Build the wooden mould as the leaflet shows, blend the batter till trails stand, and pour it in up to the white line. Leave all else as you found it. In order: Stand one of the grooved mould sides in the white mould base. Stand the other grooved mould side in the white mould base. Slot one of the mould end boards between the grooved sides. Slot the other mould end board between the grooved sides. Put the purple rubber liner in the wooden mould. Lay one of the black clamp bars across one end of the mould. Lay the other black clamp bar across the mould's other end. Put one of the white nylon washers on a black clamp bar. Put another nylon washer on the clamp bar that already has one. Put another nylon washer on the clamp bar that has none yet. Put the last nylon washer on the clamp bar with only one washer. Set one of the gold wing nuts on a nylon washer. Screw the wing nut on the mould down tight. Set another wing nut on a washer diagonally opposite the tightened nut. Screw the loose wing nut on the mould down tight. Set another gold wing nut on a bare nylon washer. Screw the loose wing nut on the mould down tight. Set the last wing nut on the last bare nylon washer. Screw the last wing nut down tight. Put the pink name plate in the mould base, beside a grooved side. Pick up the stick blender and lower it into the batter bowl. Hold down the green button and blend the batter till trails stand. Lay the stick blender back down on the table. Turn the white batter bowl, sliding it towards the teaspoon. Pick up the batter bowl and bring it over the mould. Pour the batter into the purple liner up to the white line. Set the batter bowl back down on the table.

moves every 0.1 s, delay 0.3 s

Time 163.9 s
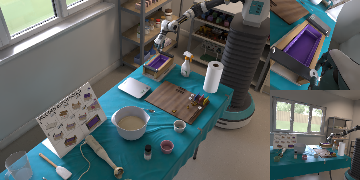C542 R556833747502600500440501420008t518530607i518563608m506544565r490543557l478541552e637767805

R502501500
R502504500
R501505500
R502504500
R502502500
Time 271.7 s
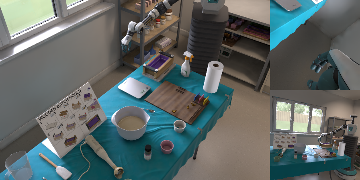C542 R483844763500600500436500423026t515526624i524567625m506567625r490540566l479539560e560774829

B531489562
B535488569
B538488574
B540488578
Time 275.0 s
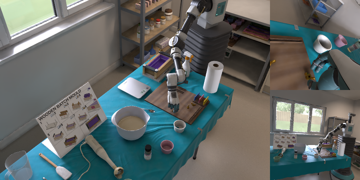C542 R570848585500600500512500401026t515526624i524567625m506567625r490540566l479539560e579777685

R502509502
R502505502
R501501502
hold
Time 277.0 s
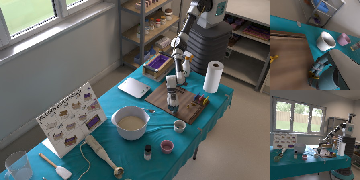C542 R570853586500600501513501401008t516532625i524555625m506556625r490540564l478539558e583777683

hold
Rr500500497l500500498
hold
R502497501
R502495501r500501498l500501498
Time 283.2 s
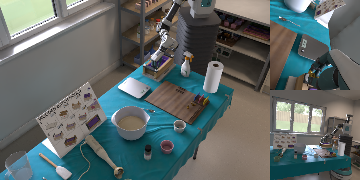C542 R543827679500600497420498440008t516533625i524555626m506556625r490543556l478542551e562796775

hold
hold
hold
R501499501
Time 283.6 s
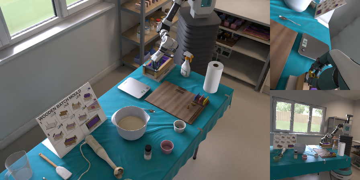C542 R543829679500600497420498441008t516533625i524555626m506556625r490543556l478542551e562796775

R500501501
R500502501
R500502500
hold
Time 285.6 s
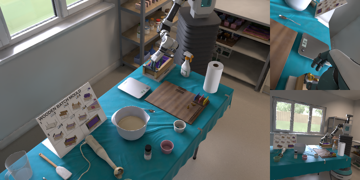C542 R543828677500600500419500441037t515520624i524573625m506572625r490540561l478540555e563796772

R497498491500494501500r500500502
R495498493499494500500r500500502l501500501
R494498494499494500500r500500502
R492499496500495500500t501504499l500499501
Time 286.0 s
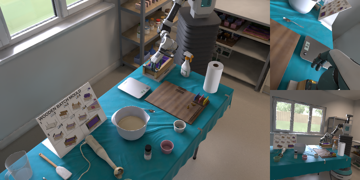C542 R542828673500600501423500436037t515521625i524573625m507572625r490540563l478540558e563795768

R492499497500495500500t501505499
R492498499500494500500t500506499
R493498502500494500500t499506499
R493498505500494500500t498506499l501500500
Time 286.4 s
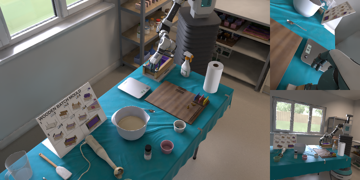C542 R540828671500600500429500430040t515517625i524573625m507572625r490540566l479540559e561793768

R494498507500494500500
R495499509500494501500t497503500
R498499510500494500500t496501500
R501499510500494500500t496499500
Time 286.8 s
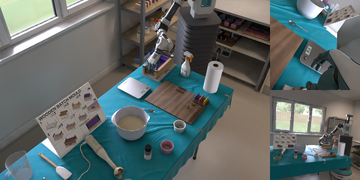C542 R537828670500600500434500425035t517522624i524573625m507572625r490540566l478539560e557791769

R503499510500494500500t496497501
R505499510500495500500t496495501
R507499509500495500500t497494501
R509499508500494500500t498493501
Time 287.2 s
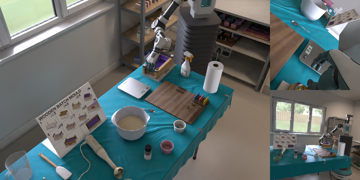C542 R535828673500600500440500420030t516527623i524573625m507572625r490540566l479539560e551788774

R510499506500494500500t499492501
R511499504500494500500t500492501
R512499501500494500500t501493500
R512499498500494500500t502495500
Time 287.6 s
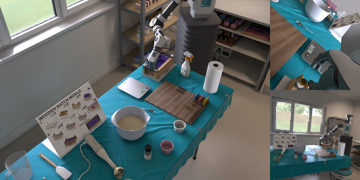C542 R537828676500600500446500416032t513526624i524573625m507572625r490540566l479539560e548787778

R512499496500494500500t503496500
R511498494500495500500t504498500
R509498493500495500500t505499501
R507498491500495500500t505501501
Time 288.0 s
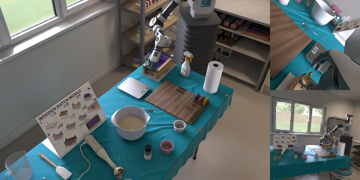C542 R541828677500600500453500412039t511519624i524573625m507572625r490540566l479539560e548787780

R506499491500494500500t505503500
R504499490500494500500t504504500
R501499490500495500500t504505500
R499498490499495500500t503506500
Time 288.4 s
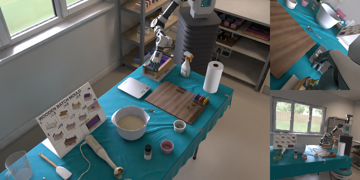C542 R544828675500600500460500408042t513516625i524573625m507572625r490540566l479539560e551789777

R497498491499495500500t502507499
R495498493500494500500t500507499
R493498494500494500500
R493499497500494500500t498505499
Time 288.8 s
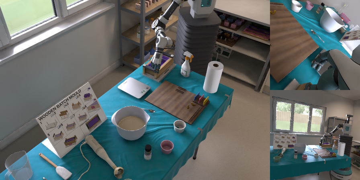C542 R545828671500600500467500406040t517517625i524573625m507572625r490540566l479539560e552789774

R493499499500495500500
R493499502500495501500t497503499
R493499504500494501500t496501500
R494499506500494500500t495500500
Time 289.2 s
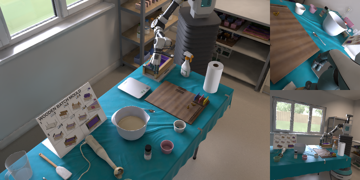C542 R543828668500600500475500403035t519522624i524573625m507572625r490540566l479539560e550787772

R495499507500494500500t495498500
R496499508500494500500
R498499510500494500500t496496501
R501499510500494500500t496495501
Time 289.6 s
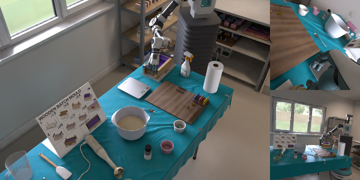C542 R540828669500600500482500402032t517525624i524573625m507572625r490540566l479539560e546784774

R504499511500494500500t497494501
R506499510500494500500t498494501
R508499509500495500500t500494501
R510499507500495499500t501494500
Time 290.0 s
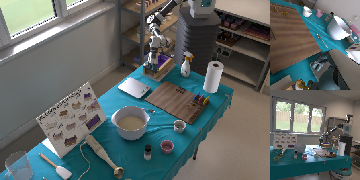C542 R539828672500600500490500401032t514525624i524573625m507572625r490540566l479539560e541780777

R511499506500494500500t502495500
R511498504500494500500t503496500
R512498501500494500500t504497500
R512498499500494500500t505498500
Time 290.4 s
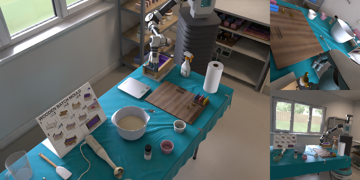C542 R541828675500600500497500400036t511522624i524573625m507572625r490540566l479539560e538777780

R512498497500495500500t505500501
R511498495500495500500t505501501
R510499493500495500500t505503500
R507499492500494500500t505504500
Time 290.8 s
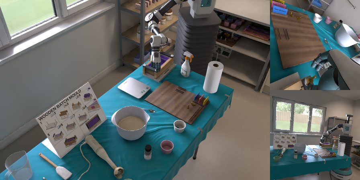C542 R545828676500600500505500400040t512518624i524573625m507572625r490540566l479539560e538778781

R505499491500494500500t504505500
R503498490500495500500t502506500
R501498490500495500500t501507499
R499499491500494500500t500507499
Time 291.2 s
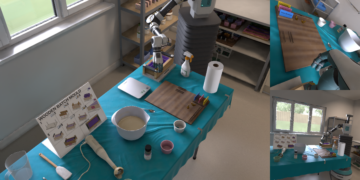C542 R548828674500600500513500401041t516517625i524573625m507572625r490540566l479539560e541780778

R497499493499494500500t499506499
R496499494499495500500t498505499
R496498496500497500500t497504499
Rt496503499
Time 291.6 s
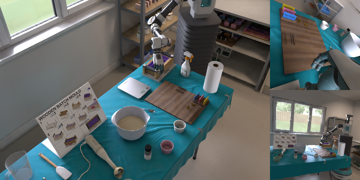C542 R548828670500600500520500402037t519520625i524573625m507572625r490540566l479539560e544782774

Rt495501500
Rt495499500
Rt496498500
Rt496497500
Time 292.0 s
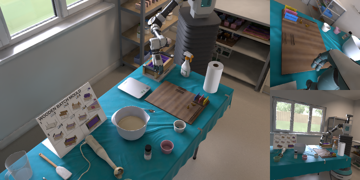C542 R547828668500600500525500403032t518525624i524573625m507572625r490540566l479539560e544781771

Rt497496501
R500498501500499500500t497495501
R497498501500497500500
R494498500500495500500t497495500
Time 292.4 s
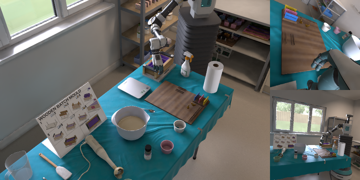C542 R547828668500600500525500403032t515525624i524573625m507572625r490540566l479539560e544781771

R492499501500494500500t498495500
R492499503500494501500t498495500
R492499506500494501500
R494499508500494500500
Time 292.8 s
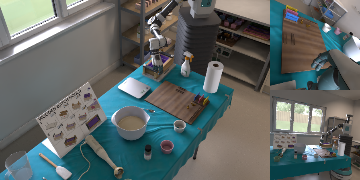C542 R546828668500600500528500404034t514523624i524573625m507572625r490540566l479539560e543780771

R496499509500494500500
R498499510500494500500t499496501
R501499511500494500500
R503498511500494500500t501496501
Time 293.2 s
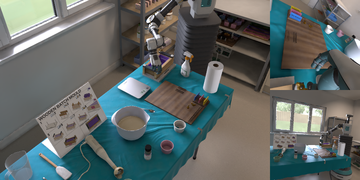C542 R543828670500600500535500406036t514522624i524573625m507572625r490540566l479539560e540777771

R505498511500494500500
R506498510500495500500t502498500
R509499509500495500500t503498500
R510499507500495500500t504499500
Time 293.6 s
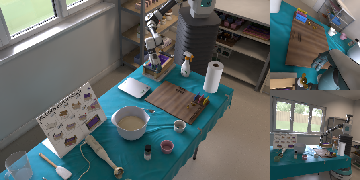C542 R542828673500600500543500410037t512520625i524573625m507572625r490540566l479539560e537774774

R511498505500494500500
R511498503500494500500t504500500
R512498501500494499500t505501500
R513498499500495499500t505502500
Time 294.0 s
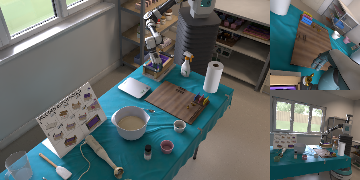C542 R545829676500600500549500413038t512519625i524573625m507572625r490540566l479539560e535772776

R511498497500495500500t505503500
R510498495500495500500t503505499
R508499493500494500500
R506499492500494500500t501506499
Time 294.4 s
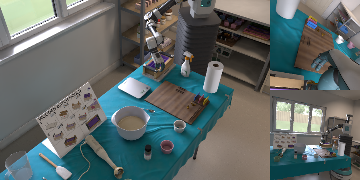C542 R549828677500600500556500417040t515517625i524573625m507572625r490540566l479539560e536773775

R504499491500494500500t500506499
R501498491500495500500t499506500
R499498491500495500500t498506500
R497498493500495501500t497505500
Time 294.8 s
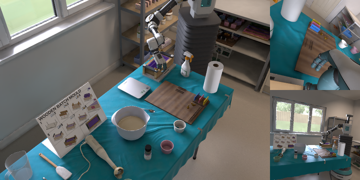C542 R552829675500600500562500422039t518519624i524573625m507572625r490540566l479539560e540776771

R496499494500494501500t496503500
R494499496500494500500
R493499497499494500500t495499500
R492499500499494500500t496497500
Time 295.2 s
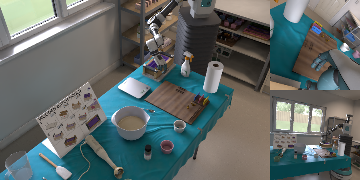C542 R551828671500600500568500426033t519524624i524573625m507572625r490540566l479539560e543778766

R492499503500494500500t496496500
R492498505500494500500t497494500
R493498506500494500500t498494500
R494498508500495500500t499493500
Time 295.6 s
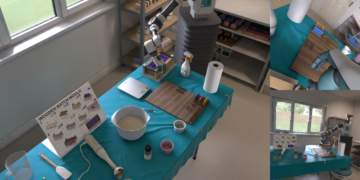C542 R549829670500600500573500432031t515527624i524573625m507572625r490540566l479539560e544777763

R497499510500495500500
R498499512500494500500t501494501
R500499512500494500500t502495501
R502498511500494500500
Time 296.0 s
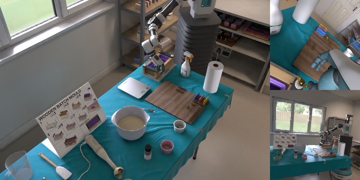C542 R546829671500600500578500438034t512524624i524573625m507572625r490540566l479539560e543775762

R505498511500495500500t503497501
R507498511500495500500t504498500
R508498509500495500500t504499500
R510499508500494500500t505500500
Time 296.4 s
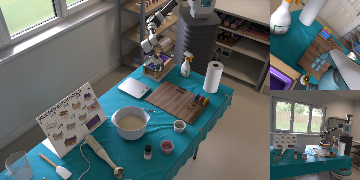C542 R545829675500600500583500444038t512520624i524573625m507572625r490540566l479539560e540774764

R511498506500494500500t505501500
R512498504500494500500t505503500
R512498501500495500500
R511498499500495500500t503505500
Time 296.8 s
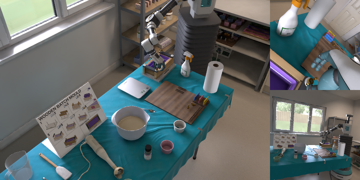C542 R547829678500600500586500450040t513518624i524573625m507572625r490540566l479539560e539773766

R510498496500495500500t502506500
R509499495500494500500t501507500
R507499493500494500500t500508500
R505498492500494500500
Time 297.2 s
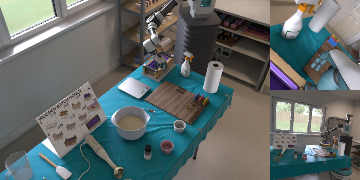C542 R551829679500600500590500457041t517516625i524573625m507572625r490540566l479539560e541775765

R502498491500495500500t497506499
R501498491500495500500
R498498492500494501500t496502499
R496498493500494501500t495500499
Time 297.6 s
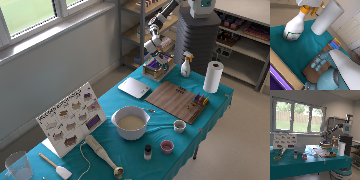C542 R554829677500600500594500465036t519522625i524573625m507572625r490540566l479539560e545777760

R494499495500494500500t495498500
R495499497500495500500t495496500
R498499499t496494501
R501497500t499500501i500491500m500491500
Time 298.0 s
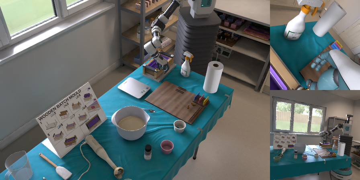C542 R553829674500600500596500472030t518527624i524573625m507572625r490540566l479539560e549777754

R501493501t501502501i500489500m500489500
R499489503i500490500m500490500
R495488507t501504500
R491490511t501504500
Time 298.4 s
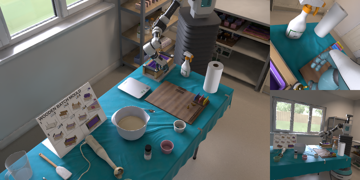C542 R552829673500600500597500476030t513526624i524571625m507571625r490540566l479539560e551777751

R486493514t501504500
R484496515t501503499i499498499m500498499
R486497514t500501500i499500500m499500500
R490498510t500504499i499498500m500498500
